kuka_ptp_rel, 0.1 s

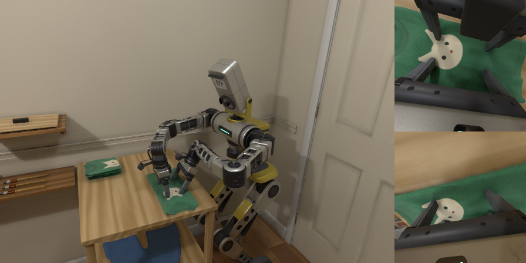R joints 85 -1 -81 61 86 -98 68, 479 50 797, -10 1 -100, -10 -100 0, 109. L joints 87 30 -93 127 53 -89 92, 412 56 799, 53 -5 -84, -10 -99 -1, 110. Torso joints 248. Base. Camera 870 1027 1488, -47 -81 -36, -87 49 2

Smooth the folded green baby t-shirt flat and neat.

R: PTP_REL {A1 0.36, A2 -0.01, A3 0.32, A4 0.16, A5 0.19, A6 -0.42, A7 0.20}
R: GRIP(106.2)
L: PTP_REL {A1 0.43, A2 -0.19, A3 0.63, A4 0.14, A5 0.99, A6 -0.62, A7 0.01}
L: GRIP(106.7)
